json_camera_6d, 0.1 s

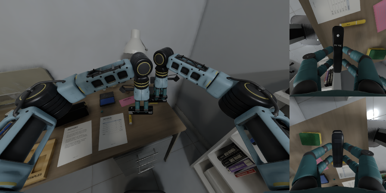R 81 -3 564, 0 74 67, 5 67 -74, 21, tips 19 -19 130, 19 19 130, -19 19 131, -19 -19 130. L -13 54 485, 0 74 67, 0 -67 74, 18, tips 19 17 130, 19 -17 130, -19 -17 130, -19 17 130. Base. Head 0 42. Camera 538, 0 -74 -67
{"right": {"position": [0.081, -0.003, 0.564], "rotation": [0.999, -0.037, 0.034, 0.050, 0.667, -0.743], "gripper": 0.021, "thumb": [0.019, -0.019, 0.130], "index": [0.019, 0.019, 0.130], "middle": [-0.019, 0.019, 0.131], "ring": [-0.019, -0.019, 0.130]}, "left": {"position": [-0.013, 0.054, 0.485], "rotation": [-1.000, -0.001, -0.001, 0.000, -0.671, 0.741], "gripper": 0.018, "thumb": [0.019, 0.017, 0.130], "index": [0.019, -0.017, 0.130], "middle": [-0.019, -0.017, 0.130], "ring": [-0.019, 0.017, 0.130]}, "base": [0.000, 0.000, 0.000], "head": [0.001, 0.732]}

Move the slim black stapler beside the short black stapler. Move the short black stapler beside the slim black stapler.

{"right": {"position": [0.080, -0.004, 0.563], "rotation": [0.999, -0.039, 0.032, 0.050, 0.668, -0.742], "gripper": 0.006, "thumb": [0.019, -0.010, 0.128], "index": [0.019, 0.007, 0.126], "middle": [-0.019, 0.005, 0.125], "ring": [-0.019, -0.005, 0.125]}, "left": {"position": [-0.014, 0.054, 0.484], "rotation": [-1.000, -0.001, -0.001, 0.000, -0.671, 0.741], "gripper": 0.004, "thumb": [0.019, 0.008, 0.127], "index": [0.019, -0.002, 0.124], "middle": [-0.019, -0.003, 0.125], "ring": [-0.019, 0.004, 0.125]}, "base": [0.000, 0.000, 0.000], "head": [0.002, 0.732]}
